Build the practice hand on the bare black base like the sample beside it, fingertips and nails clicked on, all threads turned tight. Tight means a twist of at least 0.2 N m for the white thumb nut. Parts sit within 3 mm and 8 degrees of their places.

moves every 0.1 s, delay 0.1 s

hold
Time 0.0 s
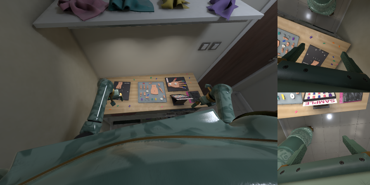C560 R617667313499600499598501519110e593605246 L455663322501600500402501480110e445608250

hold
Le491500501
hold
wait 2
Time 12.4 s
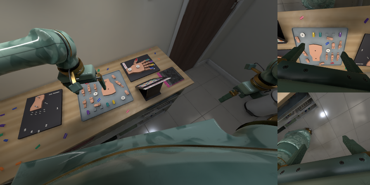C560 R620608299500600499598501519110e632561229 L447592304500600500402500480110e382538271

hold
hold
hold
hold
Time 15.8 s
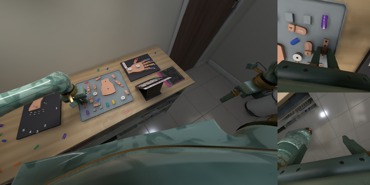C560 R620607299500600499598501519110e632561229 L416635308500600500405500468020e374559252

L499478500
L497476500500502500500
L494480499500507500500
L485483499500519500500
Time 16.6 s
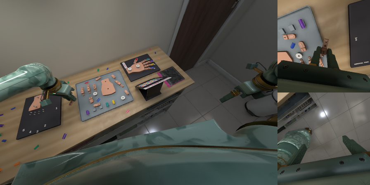C560 R620607299500600499598501519110e632561229 L403622307501600500402501521020e370552246

L455500495500556501500
L455500496500557501500
L455500496500557500500
L455500496500557500500
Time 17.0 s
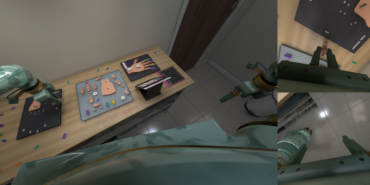C560 R620607299499600499598501519110e632561229 L384622306501600500449501586020e367551238

L456502496501555501500
L462508496501548501500
L470513497500539500500
L481511498500525500500
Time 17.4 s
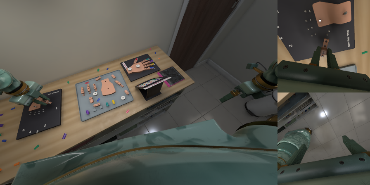C560 R620607299500600499598501519110e632561229 L365625304501600500526500597020e366551234

L490506499500513501500
L497502499500506501500
L500501500
L500501500
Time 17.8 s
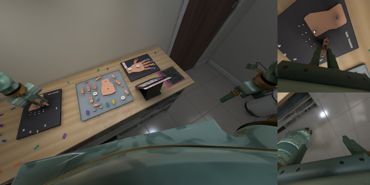C560 R620607299500600499598501519110e632561229 L363627304500600500538500593020e366552234

L500501500
hold
hold
L499501502500499500500
L499503503500498500500
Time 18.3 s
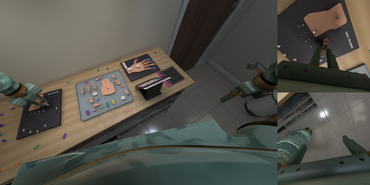C560 R620607299500600499598501519110e632561229 L363627304500600500538500593020e366552234

L499507502
L500510500
L500509500
L500506500
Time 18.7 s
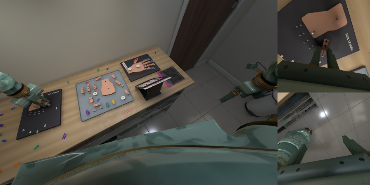C560 R620607299500600499598501519110e632561229 L362630305500600500536500593020e367554236

L500504500
L500504500
hold
L500501500
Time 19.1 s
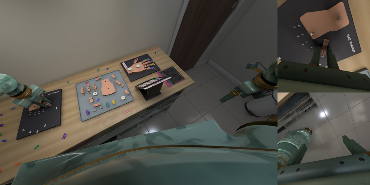C560 R620607299500600499598501519110e632561229 L362632305500600500536500593020e368555236

hold
hold
L500502500500500500510
L500502500500500500506
hold
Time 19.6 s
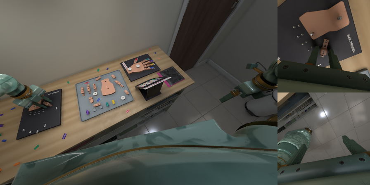C560 R620607299500600499598501519110e632561229 L362633305500600500536500593030e368555236

hold
L500494499
L500485499
L502480501500501500500
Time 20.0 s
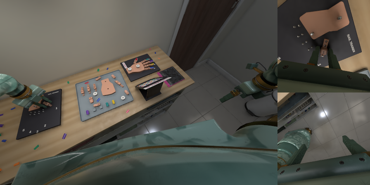C560 R620607299500600499598501519110e632561229 L362631305500600500536500593026e367555236

L505481502500502500500
L514485507500506500503
L527488514500513500500
L541492521500520500500
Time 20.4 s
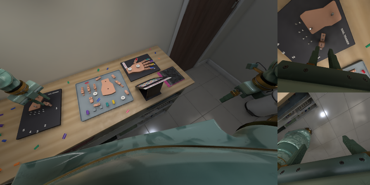C560 R620607299500600499598501519110e632561229 L367624307500600500542500591029e367552236

L552496526500525500500e509507528
L558500529500528500500e513509534
L559501531500529500500
L555505528500527499500
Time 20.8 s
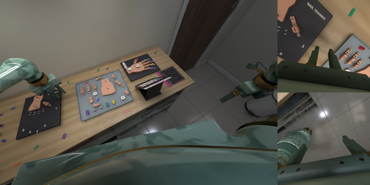C560 R620607299500600499598501519110e632560229 L389622318500600500573500569029e371555246

L547513524500523499500
L534516517500516500500
L520512509500509500500
L508505504501504500500
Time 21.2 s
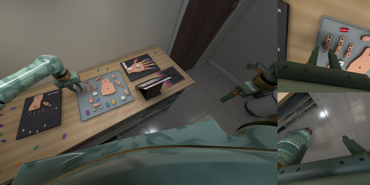C561 R620607299500600499598501519110e632560228 L407627327500600499590500544029e379561259

L502502501
hold
hold
hold
L500500499
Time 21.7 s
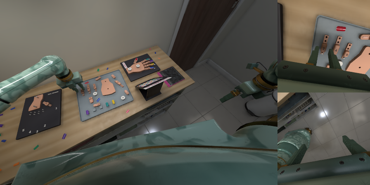C560 R620607299500600499598501519110e632560229 L408628328500600500591500542029e381562261

hold
L500500499
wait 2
L500503499500501500500
L500506500
L500508500
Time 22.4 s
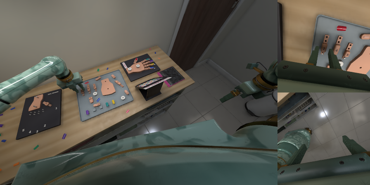C560 R620607299500600499598501519110e632560229 L408630327500600500591500542029e381563260

L500509500
L500509500
L500507500
L500505500
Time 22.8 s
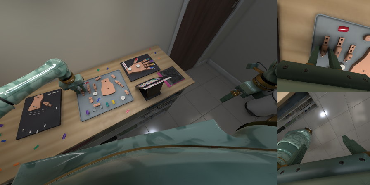C560 R620607299500600499598501519110e632560229 L408634327500600500591500542029e382565261

L500503500500500500471
hold
L500500499
hold
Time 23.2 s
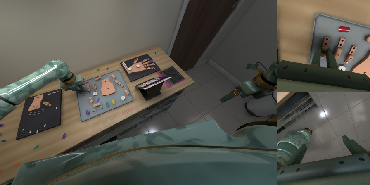C560 R620607299500600499598501519110e632560229 L408634327500600500591500542017e382565261

L500498500
L500488500
L500478500
L498478497
L494482494
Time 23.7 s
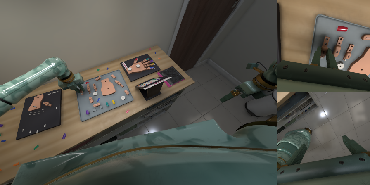C560 R620607299500600499598501519110e632560228 L408630327500600500591500542017e381563260

L485483487499499500500
L476483478
L464488469500498500500
L457496462500497499500
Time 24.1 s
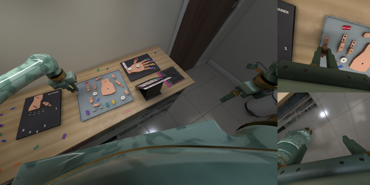C561 R620607299500600499598501519110e632560228 L402622322500600500591500542017e375558255

L453500458500496499500
L452500457499496500500
L453501458499497500500
L455503460500497500500
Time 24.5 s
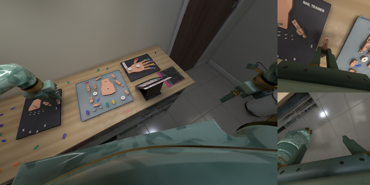C560 R620607299499600499598501519110e632560229 L380622303501600500588500547017e366551231

L461509465500497501500
L469513473
L481510483499499500500
L490504492
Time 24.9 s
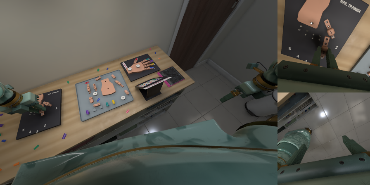C560 R620607299499600499598501519110e632560229 L364626290500600500586500550017e364546221

L497501497
L500501499
hold
L500501500
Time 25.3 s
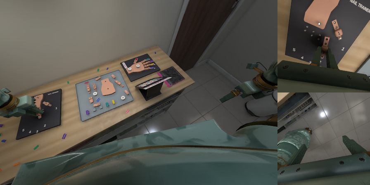C560 R620607299500600499598501519110e632560229 L363627289500600500586500551017e364546221

hold
hold
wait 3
L501499500
hold
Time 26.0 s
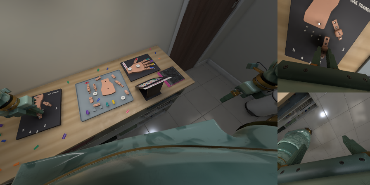C560 R620607299500600499598501519110e632560229 L363627289500600499586500551017e364546221

L500499500
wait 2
L500503500501499500500
L501506500
L501508499
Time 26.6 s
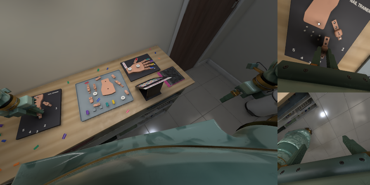C560 R620607299500600499598501519110e632560229 L363627289500600500586500551017e364546221

L500508500
L500507500
L500506500
L500504499
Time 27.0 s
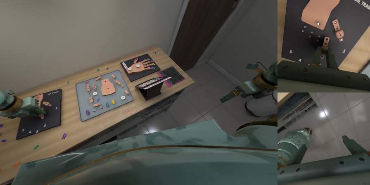C560 R620607299500600499598501519110e632560229 L363631289500600500586499551017e364548222

L500504499
L500503500
hold
hold
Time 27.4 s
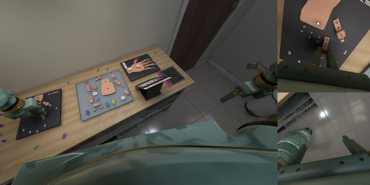C560 R620607299500600499598501519110e632560229 L363632289500600500586499552017e364548222

L500501500500500500510
L500501500500500500506
hold
hold
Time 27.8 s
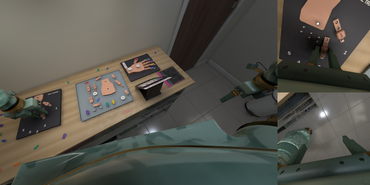C560 R620607299500600499598501519110e632560229 L363633289500600500586500552023e364549222

L500494500
L500486500
L501481501
L504481502
